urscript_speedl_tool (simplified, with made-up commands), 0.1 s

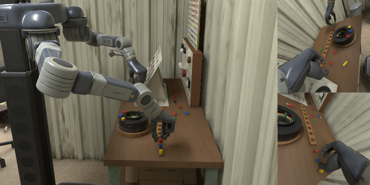R 78 525 971, 0 100 1, 74 0 67, 25, tips 15 26 125, 24 66 126, 6 66 126, -9 40 66, -21 39 60. L -18 445 1369, 0 100 0, -66 0 75, 10, tips 15 -29 125, 15 -65 126, 6 -43 74, -10 -40 66, -21 -39 60. Base. Camera 583, 0 33 94, 100 1 0

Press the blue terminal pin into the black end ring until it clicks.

right: speedl(in_tool([0.002, 0.000, 0.009, 0.01, -0.03, 0.04]), a=5)
right: rq_move(196)
right: set_thumb([0.000, 0.000, 0.000])
right: set_index([0.005, 0.012, 0.005])
right: set_middle([0.000, 0.000, 0.000])
right: set_ring([0.000, 0.000, 0.000])
right: set_little([0.000, 0.000, 0.000])
left: speedl(in_tool([0.000, 0.000, 0.000, 0.00, 0.00, 0.00]), a=5)
left: rq_move(226)
left: set_thumb([0.000, 0.000, 0.000])
left: set_index([0.000, 0.000, 0.000])
left: set_middle([0.000, 0.000, 0.000])
left: set_ring([0.000, 0.000, 0.000])
left: set_little([0.000, 0.000, 0.000])
set_base([0.000, 0.000, 0.00])
